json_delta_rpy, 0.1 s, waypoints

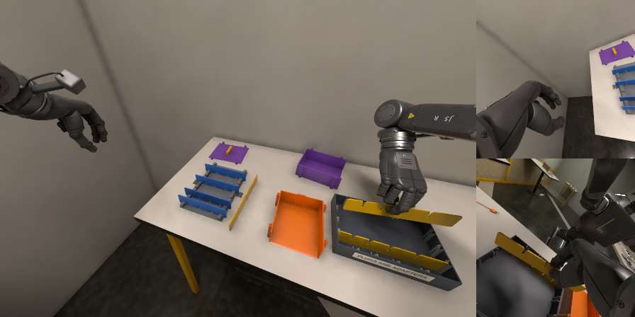R 459 -326 139, -15 1 -99, -98 13 15, 0, tips 15 41 123, 23 52 126, 7 52 125, -10 40 61, -21 38 55. L 477 402 273, 10 2 -99, -96 -26 -10, 23, tips 15 -28 124, 24 -65 125, 6 -65 125, -10 -40 66, -22 -39 60. Base. Camera 143 11 498, 80 10 -60, 11 -99 -1

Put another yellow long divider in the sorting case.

{"right": {"position": {"x": -0.2, "y": -6.5, "z": -35.9}, "rotation": {"roll": 0.0, "pitch": 0.1, "yaw": -3.1}, "thumb": {"thumb_x": 5.9, "thumb_y": 35.3, "thumb_z": -20.6}, "index": {"index_x": -4.6, "index_y": -21.0, "index_z": -10.9}, "middle": {"middle_x": -2.3, "middle_y": -17.9, "middle_z": -11.0}, "ring": {"ring_x": -0.2, "ring_y": 0.3, "ring_z": -0.2}, "little": {"little_x": 0.6, "little_y": -0.1, "little_z": -0.1}}, "left": {"position": {"x": 0.1, "y": -0.5, "z": 0.0}, "rotation": {"roll": 0.4, "pitch": 0.1, "yaw": -0.1}, "thumb": {"thumb_x": 0.0, "thumb_y": 0.1, "thumb_z": -0.2}, "index": {"index_x": -0.6, "index_y": -0.1, "index_z": 0.0}, "middle": {"middle_x": -0.1, "middle_y": 0.1, "middle_z": -0.3}, "little": {"little_x": 1.0, "little_y": -0.1, "little_z": 0.1}}, "base": {"forward": 0.4, "left": 0.4, "turn_left": 0.0}}
